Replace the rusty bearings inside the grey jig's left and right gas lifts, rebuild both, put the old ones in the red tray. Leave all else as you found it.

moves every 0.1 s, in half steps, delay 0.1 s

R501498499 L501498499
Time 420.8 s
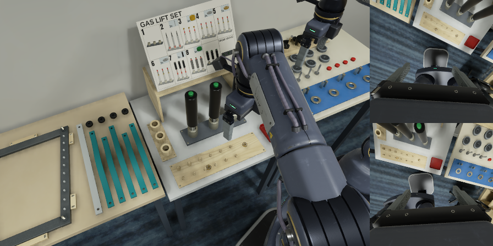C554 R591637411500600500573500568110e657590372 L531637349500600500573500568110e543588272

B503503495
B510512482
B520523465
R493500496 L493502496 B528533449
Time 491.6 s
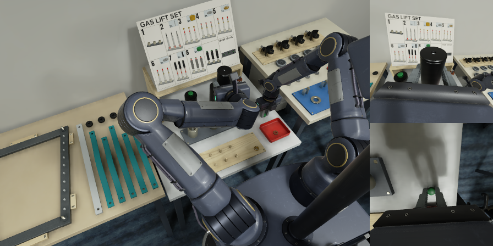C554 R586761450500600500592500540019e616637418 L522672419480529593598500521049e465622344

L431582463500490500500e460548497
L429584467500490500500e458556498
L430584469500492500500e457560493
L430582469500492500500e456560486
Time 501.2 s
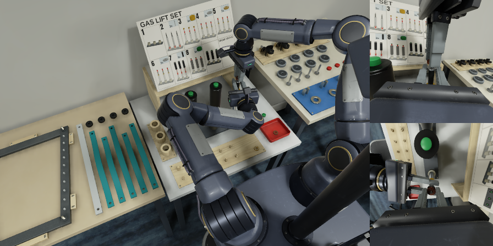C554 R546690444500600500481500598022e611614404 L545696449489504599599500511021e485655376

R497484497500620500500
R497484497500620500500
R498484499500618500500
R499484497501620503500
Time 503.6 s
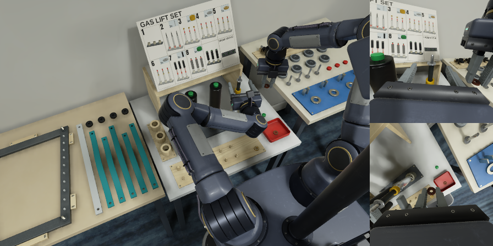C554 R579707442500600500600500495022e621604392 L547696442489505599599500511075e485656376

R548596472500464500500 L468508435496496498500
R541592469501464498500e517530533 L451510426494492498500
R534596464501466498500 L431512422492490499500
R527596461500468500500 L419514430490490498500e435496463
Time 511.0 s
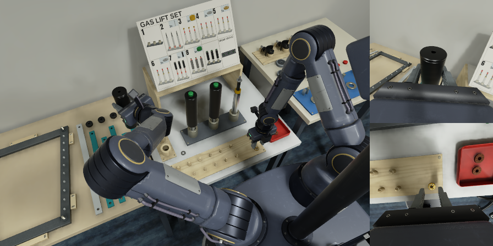C554 R569753401500600500592500540035e582618400 L434671404431529566569500572049e464606304

R504534500
R503526499
R503516499
hold
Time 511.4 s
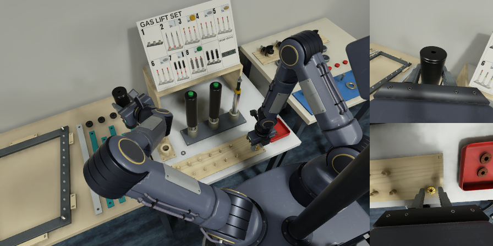C554 R569760402500600500592500540035e576623401 L434672404431529566569500572049e464606304

hold
hold
R503498499500500500465
hold
hold
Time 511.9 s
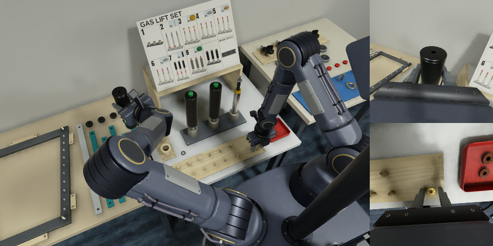C554 R569760402500600500592500540035e576623401 L434672404431529566569500572049e464606304

hold
hold
hold
R501486498
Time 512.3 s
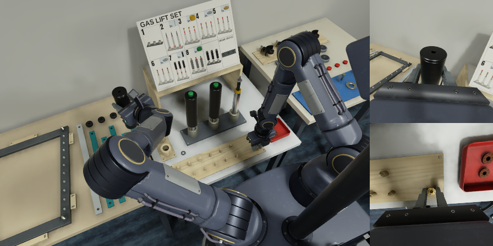C554 R569760402500600500592500540022e576623401 L434672404431529566569500572049e464606304

R501462498
R498440506e574454500
R496426516e599450502
R491414527e606452496
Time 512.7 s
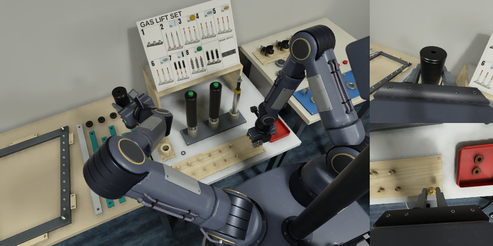C554 R568749403500600500592500540022e589615400 L434672404431529567569500572049e464606304

R486406533e597456486
R483402541
R483406541
R481404542
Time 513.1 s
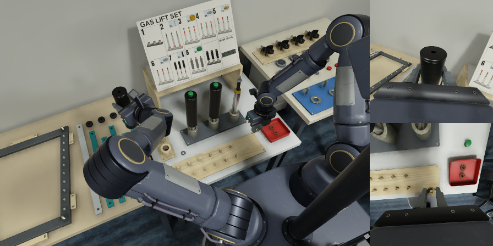C554 R565729411500600500592500540022e607606396 L434672404431529566569500572049e464606304

R480404544
R478404547
R476408548
R475408550
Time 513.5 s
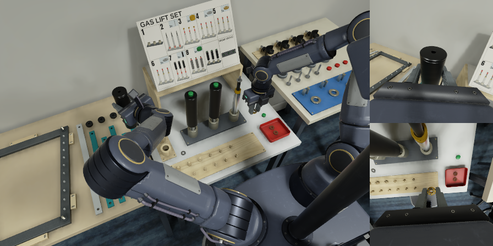C554 R560708422500600500592500540022e613601390 L434671404431529566569500572049e464606304

R475414550
R473414556
R469416561
R468422562
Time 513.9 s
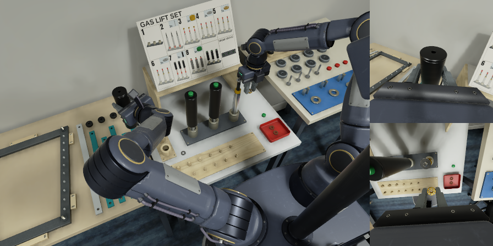C554 R554690433500600500592500540022e612601390 L434671404431529566569500572049e464605304

R467434564
R471454555
R483486532
R494502515
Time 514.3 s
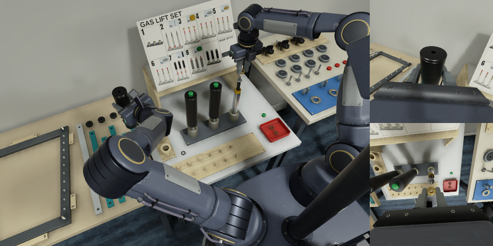C554 R547680444500600499592500540022e606605394 L434672404431529566569500572049e464605304

L503496497
hold
hold
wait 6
R503516499
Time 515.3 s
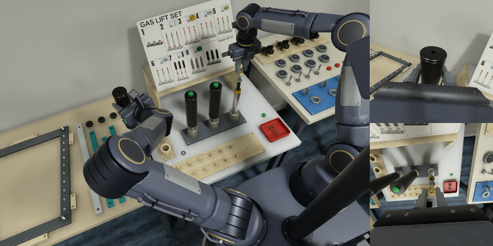C554 R547681445500600500592500540022e605605395 L434672404431529566569500572049e464605304

R503532499
R503536497
R502528496e502512512
R501522498
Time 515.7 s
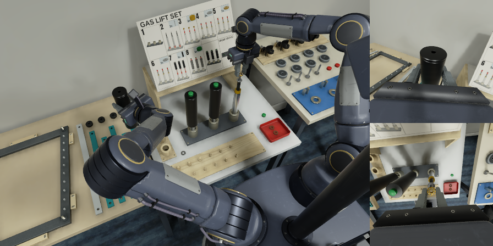C554 R547687445500600500592500540022e605607397 L434672404431529566569500572049e464606304

R503522499
R503522499
R503520499
hold
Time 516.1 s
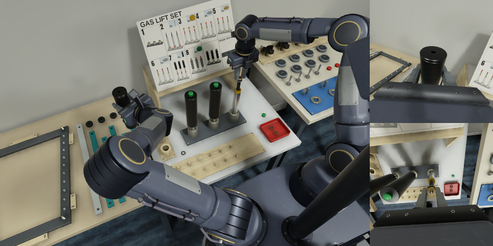C554 R547692445500600500592500540022e605608398 L434672404431529566569500572049e464606304

hold
R501500498
hold
R502500496500500500513
hold
R503500499
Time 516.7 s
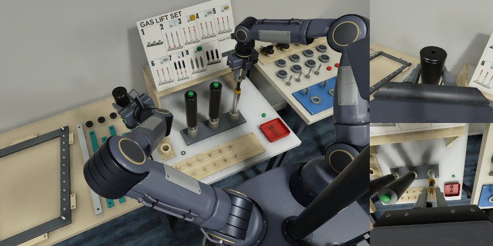C554 R547693445500600500592500540022e605608398 L434672404431529566569500572049e464606304

hold
R503496499
R503476499
R500456496
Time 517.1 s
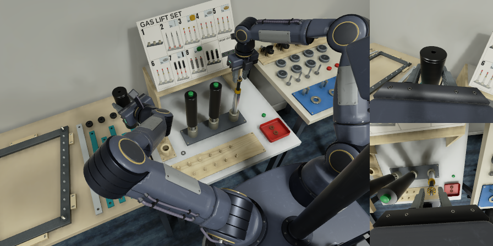C554 R547693445500600500592500540035e605608398 L434672404431529566569500572049e464606304

R489452480500502500500
R473462461500506500500
R455480436500512500500
R444496421500514500500
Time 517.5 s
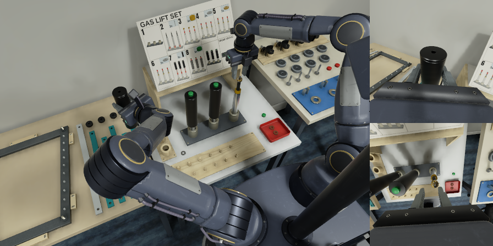C554 R543684440500600500593500537035e603605394 L434672403431529566569500572049e464606304

R437514411500518500500
R438528414500520500500
R437540416500522500500
R435548421499522502500
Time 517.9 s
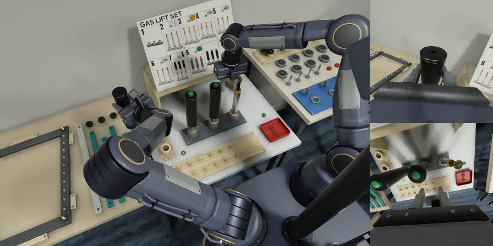C554 R530688422501600500597499524035e595603389 L434672403431529566569500572049e464606304

R434558430499524502500
R433564436500526500500
R434568445500526500500e427532498
R435570452499524502500e426538500
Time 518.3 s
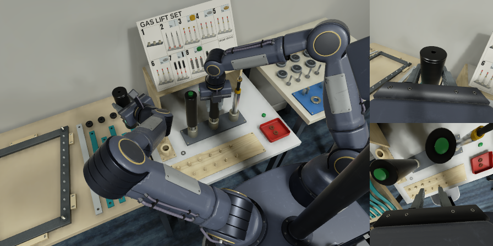C554 R515701407501600500600499506035e580607388 L434672403431529566569500572049e464606304

R436576461499524502500e423546498
R436580467502524501500e421552493
R436586476502524501500
R436590482499524502500
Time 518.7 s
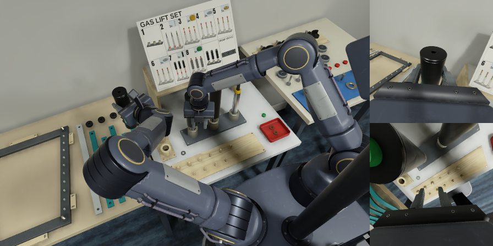C554 R501718400501600500599499488035e563618386 L434672403431529566569499572049e464605304

R441594491499522502500
R450594497501520503500
R461596501501516503500
R470598505502514501500
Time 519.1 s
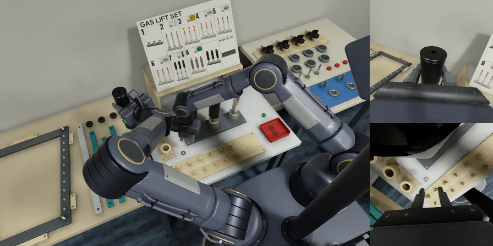C554 R488738398500600500596500472035e549636385 L434672403431529566569500572049e464605304

R483580504500510500500
R493560501
R499528502501502503500
R504508500
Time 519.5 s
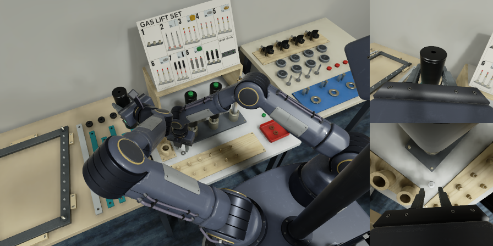C554 R485754399501600500594499467035e544647385 L434672403431529566569500572049e464605304

hold
R503498499
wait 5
R503496499
hold
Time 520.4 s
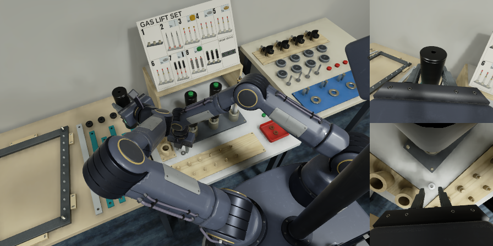C554 R485755399500600500594500466035e544646385 L434672403431529566569500572049e464605304

hold
hold
R504512502
R506524502
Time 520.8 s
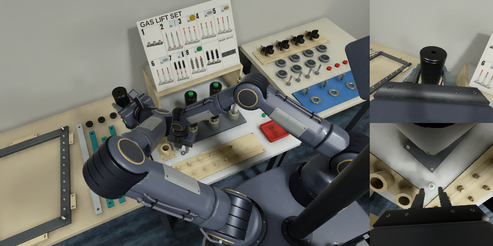C554 R485755399500600500594500466035e544647385 L434672403431529566569500572049e464605304

R506526500
R504520500
R503518499
R502516501
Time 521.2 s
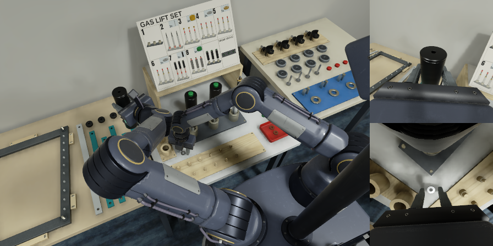C554 R486761399500600500594500467035e543650385 L434672403431529566569500572049e464605304

R502508501
hold
hold
R503498499500500500465
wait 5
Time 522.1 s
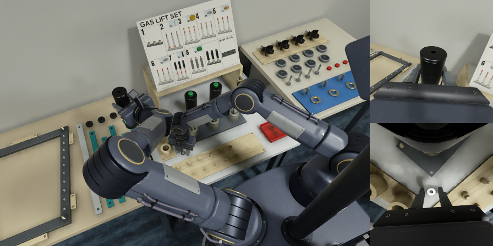C554 R485762399500600500594500466035e543651385 L434672403431529566569500572049e464605304

hold
hold
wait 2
R503486499
R503464499
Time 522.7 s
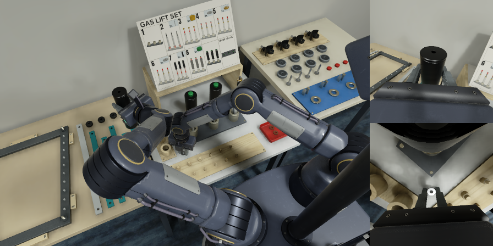C554 R486762399500600500594500466021e543651385 L434672403431529566569500572049e464605304

R512446496500498500500
R529442492500496500500e528444511
R549436492500492500500e540430514
R568426493500486500500
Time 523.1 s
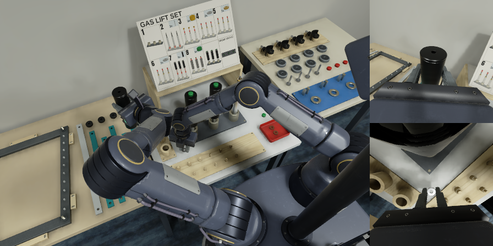C554 R489751398500600500595500468021e549638387 L434672403431529567569499572049e464605304

R576418494498482499500
R578412500498480499500
R575416507501480498500
R572414514501478498500
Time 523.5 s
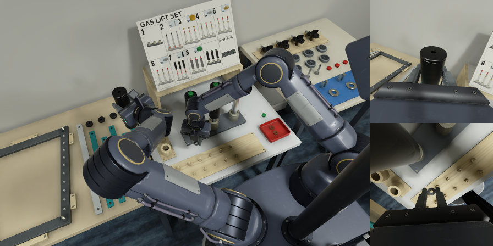C554 R504734398500600500598500481021e563620388 L434672403431529567569500572049e464605304

R571412523498476499500
R568414530498474499500
R566418540500474500500
R561420547500476500500
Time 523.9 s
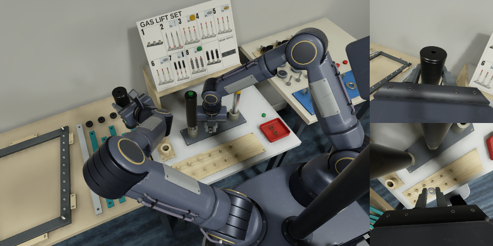C554 R519716403500600500600500499021e582608389 L434672404431529567569500572049e464606304

R560420555501476498500
R555424561501476498500
R554428570500476500500
R552432573500476500500e555498514
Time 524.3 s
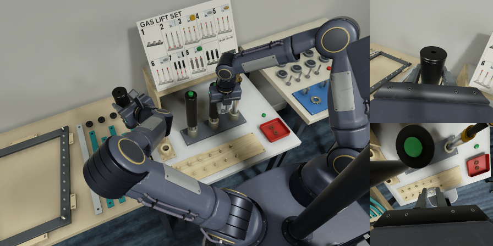C554 R531699416500600500598500518021e597603390 L434672403431529567569499572049e464606304

R549438576500478500500
R548440583500480500500
R546444582500482500500
R545450579501484498500
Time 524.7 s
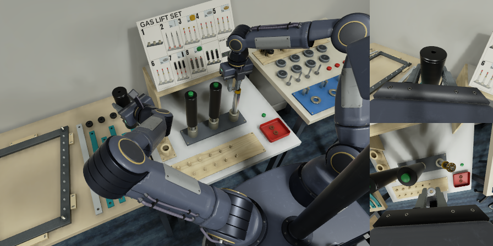C554 R541686433500600500594501533021e605604393 L434672404431529567569500572049e464606304

R538466565501488498500
R524490540
R512504518502498501500
hold
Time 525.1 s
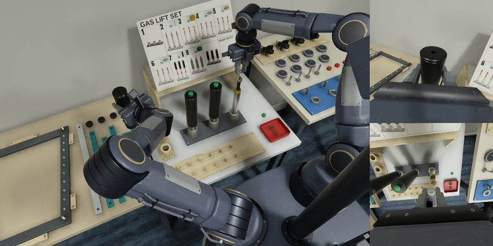C554 R547681445500600499592500539021e606606395 L434672404431529566569500572049e464605304

hold
hold
hold
hold
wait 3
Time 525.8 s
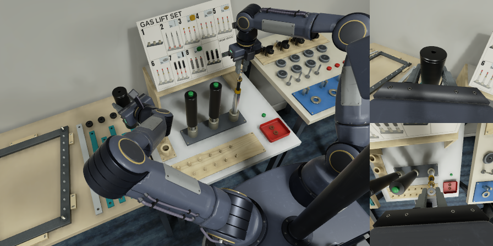C554 R547681445500600500592500540021e606606395 L434672404431529566569500572049e464605304

hold
R502512501
R500526500
R501532498
R503526499
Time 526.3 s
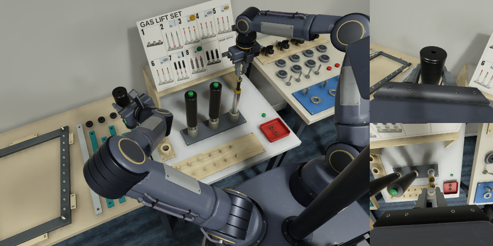C554 R547686445500600500592500540021e605607396 L434672404431529566569500572049e464605304

R503520499
R503518499
R503518499
R503516499
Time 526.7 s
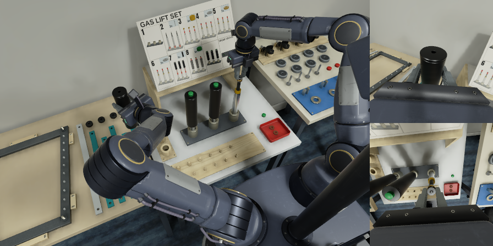C554 R547690445500600500592500540021e605608398 L434672404431529566569500572049e464605304

hold
hold
hold
R503500499500500500514
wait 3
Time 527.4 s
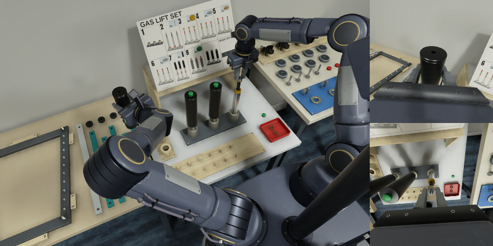C554 R547691446500600500592500540021e605608398 L434672403431529566569500572049e464605304

hold
hold
R502486496 L516492504
R502466496 L541486515500504500500
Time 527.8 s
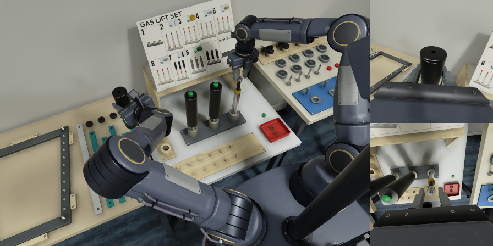C554 R547691446500600500592500540035e605608398 L434672404431529566569500572049e464605304

R515454500 L570474524500508500500
R540462503 L588462532500512500500
R557478504 L601452537500514500500e518488518
R561498504 L601450537499516502500e515490515
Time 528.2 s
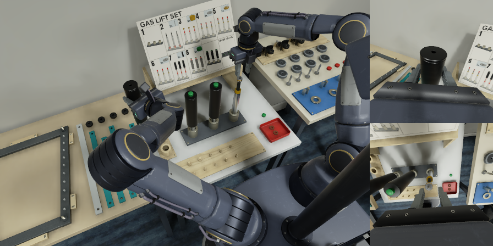C554 R552684446500600500592500540035e610605394 L449666410436530571574500567049e468603308

R560524505 L603448538502520501500e517488516
R560556505 L603448538502522501500e517490516
R560578505 L601452539502522501500
R560590505 L604456541500524500500
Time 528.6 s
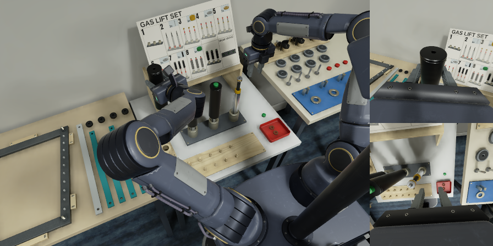C554 R565692447500600500592500540035e616605395 L471656418446530579583500556049e472600311

R557594504 L606462542500524500500
R550594503 L606470542502522501500e499510549
R548596505 L608478542502522501500e496518561
R544600503 L610486543502524501500e500520567
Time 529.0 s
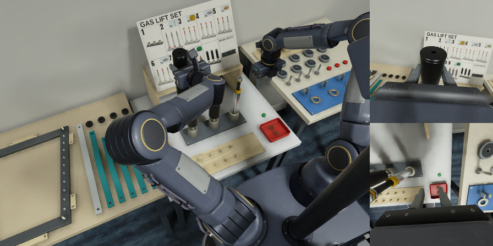C554 R576712449500600500592500540035e619610400 L493649427460530587591500542049e473602321

R539600501 L608494542500524500500e508520570
R532600500e504552543 L608500542500522500500e514524575
R526604500 L610504543500520500500e521526580
R519606501 L610506543502520501500e529528581
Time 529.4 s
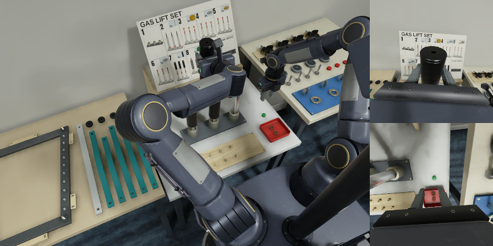C554 R584734449500600500592500540035e620621409 L516649437475530592596500526049e476607337

R513592501 L609504540502518501500e535528577
R505568498 L605504539500516500500e542528571
R501540498 L592498534500514500500
R499516497 L572494525500510500500
